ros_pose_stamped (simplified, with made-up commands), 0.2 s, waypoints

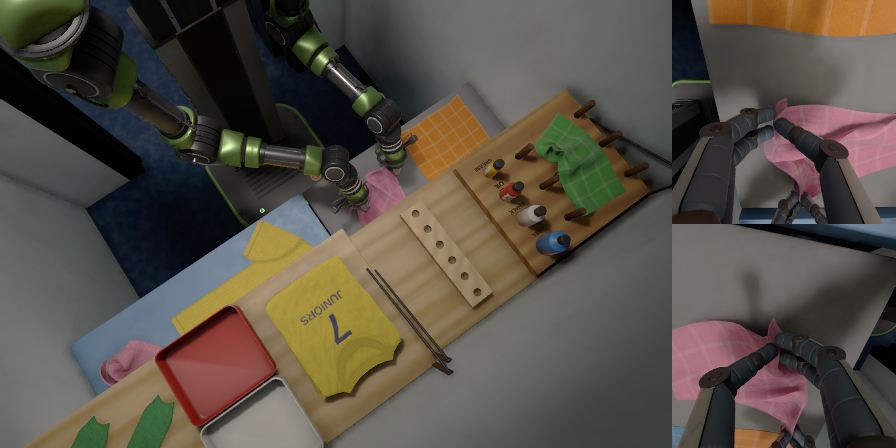R 421 117 26, 0 0 -100, -97 -25 0, 0, tips 0 -15 143, 12 -1 145, -12 2 144. L 395 270 33, 2 0 -100, 100 -7 2, 0, tips 0 -2 143, 12 -17 146, -12 -17 146. Base. Camera 664 -109 1376, -16 10 -98, 57 82 0
right_pose: {position: {x: 0.4207, y: 0.1166, z: 0.0259}, orientation: {x: 0.791, y: -0.612, z: -0.002, w: 0.001}}
right_gripper: {position: 0.0000}
right_thumb: {thumb_x: 0.0000, thumb_y: -0.0146, thumb_z: 0.1429}
right_index: {index_x: 0.0115, index_y: -0.0010, index_z: 0.1447}
right_middle: {middle_x: -0.0115, middle_y: 0.0018, middle_z: 0.1439}
left_pose: {position: {x: 0.3953, y: 0.2698, z: 0.0334}, orientation: {x: 0.731, y: 0.682, z: 0.006, w: 0.005}}
left_gripper: {position: 0.0000}
left_thumb: {thumb_x: 0.0000, thumb_y: -0.0016, thumb_z: 0.1427}
left_index: {index_x: 0.0115, index_y: -0.0171, index_z: 0.1462}
left_middle: {middle_x: -0.0115, middle_y: -0.0167, middle_z: 0.1457}
base: {forward: 0.0000, left: 0.0000, turn_left: 0.000}

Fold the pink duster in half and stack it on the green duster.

right_pose: {position: {x: 0.4022, y: 0.1063, z: 0.0482}, orientation: {x: 0.758, y: -0.653, z: 0.006, w: -0.008}}
right_thumb: {thumb_x: 0.0000, thumb_y: -0.0038, thumb_z: 0.1387}
right_index: {index_x: 0.0115, index_y: -0.0090, index_z: 0.1404}
right_middle: {middle_x: -0.0115, middle_y: -0.0043, middle_z: 0.1409}
left_pose: {position: {x: 0.3976, y: 0.2755, z: 0.0567}, orientation: {x: 0.728, y: 0.685, z: 0.012, w: 0.013}}
left_thumb: {thumb_x: 0.0000, thumb_y: -0.0126, thumb_z: 0.1367}
left_index: {index_x: 0.0115, index_y: -0.0051, index_z: 0.1422}
left_middle: {middle_x: -0.0115, middle_y: -0.0072, middle_z: 0.1426}
base: {forward: 0.0000, left: 0.0001, turn_left: 0.000}
